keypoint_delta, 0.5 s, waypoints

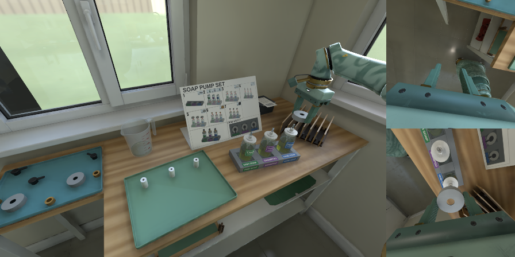R 423 337 528, 0 100 0, -18 0 98, 58. L -496 324 34, -1 100 0, 91 1 40, 46. Base. Head -24 37. Camera 552, 0 60 80, 100 0 0

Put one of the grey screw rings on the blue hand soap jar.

R497499500499499511502499491 L497501499501501501501501501 E500500
